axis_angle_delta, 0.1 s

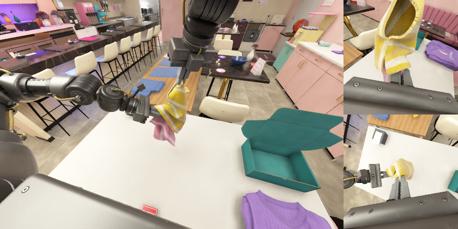R 471 83 488, 23 27 -93, 50 -86 -12, 3. L 456 148 322, 33 -79 -52, -93 -36 -4, 3. Base. Head 15 45. Camera 128 22 675, 68 18 -71, 26 -97 0

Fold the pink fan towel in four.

right position: 0.0 -1.1 -0.9; rotation: 0.37 -0.09 0.92 5.7; gripper: 0.0
left position: 0.4 1.2 1.3; rotation: 0.93 0.27 -0.25 4.1; gripper: 0.0
base: 0.0 0.0 0.0
